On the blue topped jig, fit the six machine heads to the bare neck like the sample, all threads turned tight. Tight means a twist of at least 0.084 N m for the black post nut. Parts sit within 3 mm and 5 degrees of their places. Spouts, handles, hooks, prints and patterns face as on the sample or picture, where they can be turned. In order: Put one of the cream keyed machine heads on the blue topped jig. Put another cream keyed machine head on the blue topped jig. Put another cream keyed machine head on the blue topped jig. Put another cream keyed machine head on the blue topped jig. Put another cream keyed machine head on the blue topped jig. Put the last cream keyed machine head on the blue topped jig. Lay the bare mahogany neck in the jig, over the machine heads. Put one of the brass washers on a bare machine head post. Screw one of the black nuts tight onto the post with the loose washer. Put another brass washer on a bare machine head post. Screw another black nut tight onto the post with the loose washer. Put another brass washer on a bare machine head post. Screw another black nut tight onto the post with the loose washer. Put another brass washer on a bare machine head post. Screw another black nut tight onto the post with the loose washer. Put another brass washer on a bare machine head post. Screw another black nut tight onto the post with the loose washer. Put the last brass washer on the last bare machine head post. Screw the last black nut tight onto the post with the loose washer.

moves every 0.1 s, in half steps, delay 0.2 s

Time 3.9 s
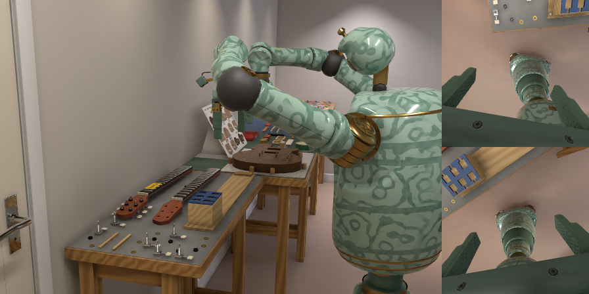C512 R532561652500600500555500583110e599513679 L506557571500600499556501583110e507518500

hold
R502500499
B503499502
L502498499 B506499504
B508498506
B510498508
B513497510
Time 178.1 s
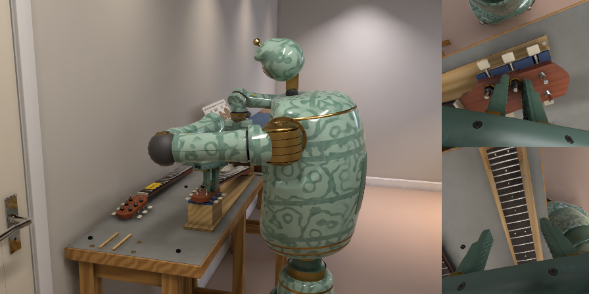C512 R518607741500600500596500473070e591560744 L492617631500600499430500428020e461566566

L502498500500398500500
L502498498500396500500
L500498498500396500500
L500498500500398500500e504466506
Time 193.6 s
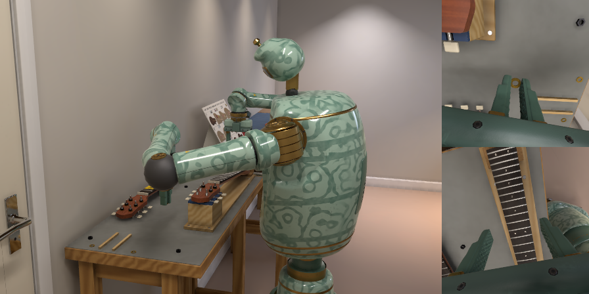C512 R518607741500600500596500473070e591560744 L459618612499600500462499407014e461572539

L576468568502422500500e500442578
L568482562500430498500
L550492546500450498500
L532496528502468500500
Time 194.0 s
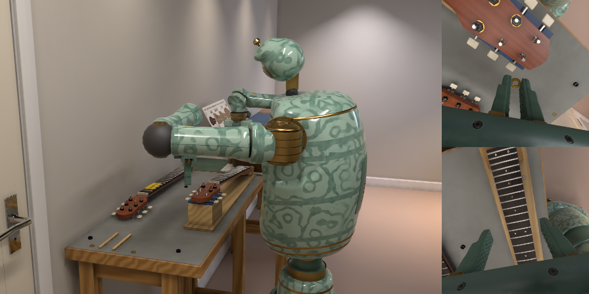C512 R518607741500600500596500473070e591560744 L475608626499600499520499402014e459556556

L514498512502484500500
hold
L500500500
hold
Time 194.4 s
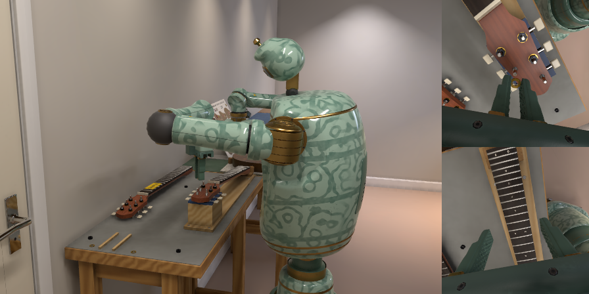C512 R518607741500600500596500473070e591560744 L483607633500600499546499411014e461551564

hold
L502504500
L502510500
L502520502
L504526502
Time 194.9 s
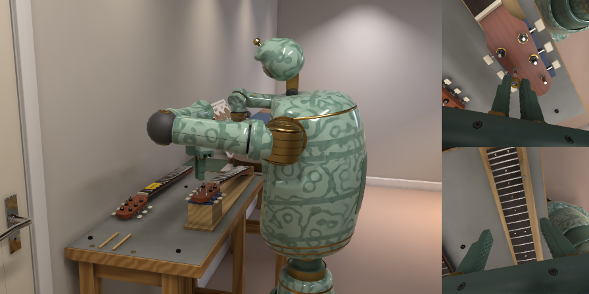C512 R518607741500600500596500473070e591560744 L483608633500600499546499411014e461551565

L504528502
L502528500
L500524498
L500518498
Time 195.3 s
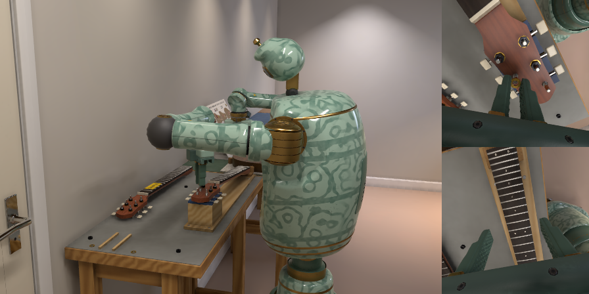C512 R518607741500600500596500473070e591560744 L484613634500600499546499411014e460555565

L500512500
L500508500
hold
hold
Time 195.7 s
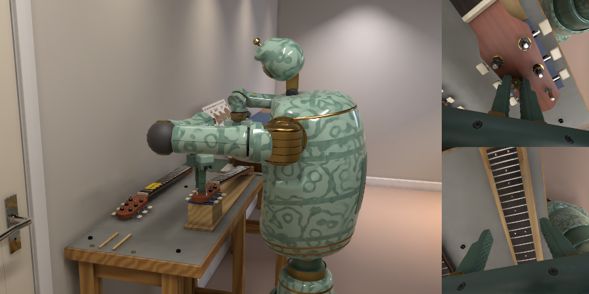C512 R518607741500600500596500473070e591560744 L483617634500600499546499411014e460558565

L502500498500500500510
L502500500500500500506
hold
hold
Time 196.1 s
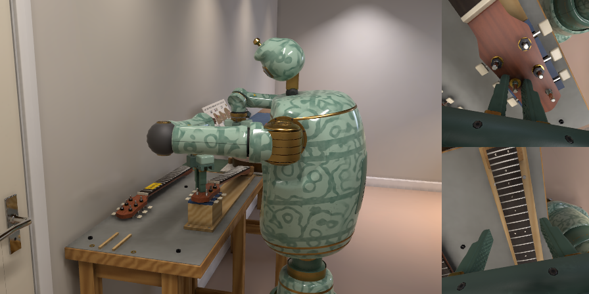C512 R518607741500600500596500473070e591560744 L484618634500600499546499411022e460558565

hold
L500492498
L500480498
L500458498500498500500
L498442492500492500500
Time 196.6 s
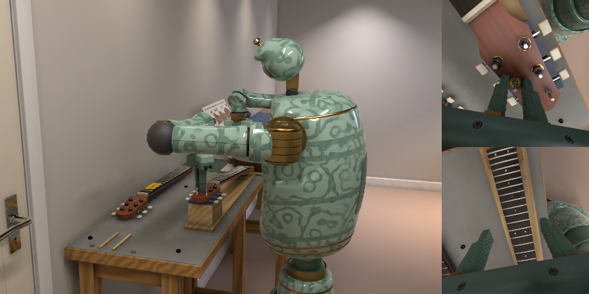C512 R518607741500600500596500473070e591560744 L484617634500600499546499411020e460558565

L492446464500466500500
L486464432500436500503
L480492408500416500500e500472404
L476518396500404500500e506486396
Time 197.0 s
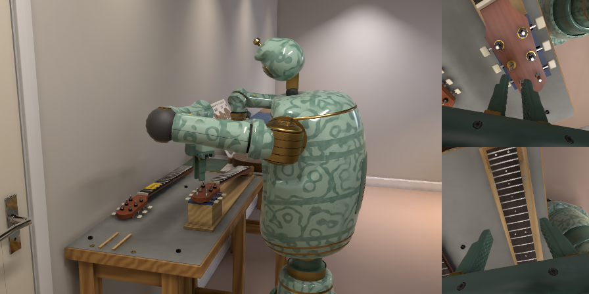C512 R518607742500600500596500473070e591560744 L482606629500600499562500421020e460548561

L476542394500402500500e512498394
L476556394500402500500e518512396
L476564396500402498500e524524396
L476568396500404498500e532532398
